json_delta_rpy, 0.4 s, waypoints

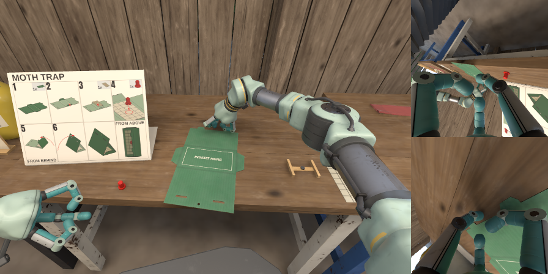R 748 -206 15, 43 25 -87, -89 23 -38, 10, tips 0 1 146, 17 9 108, -17 10 108. L 397 200 82, 18 -72 -67, 34 68 -64, 10, tips 0 0 147, 17 -9 109, -17 -9 108. Base. Camera 109 -18 513, 75 -17 -64, -22 -97 0

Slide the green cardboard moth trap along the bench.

{"right": {"position": {"x": -5.8, "y": 2.3, "z": -5.8}, "thumb": {"thumb_x": 0.0, "thumb_y": -0.1, "thumb_z": -0.1}, "index": {"index_x": 0.1, "index_y": 0.0, "index_z": -0.1}, "middle": {"middle_x": -0.1, "middle_y": 0.1, "middle_z": -0.1}}, "left": {"position": {"x": 0.0, "y": 0.3, "z": 0.0}, "rotation": {"roll": 0.1, "pitch": 0.0, "yaw": 0.0}, "thumb": {"thumb_x": 0.0, "thumb_y": 0.3, "thumb_z": -0.6}, "index": {"index_x": 0.2, "index_y": -0.2, "index_z": 0.2}, "middle": {"middle_x": -0.2, "middle_y": -0.2, "middle_z": 0.2}}}
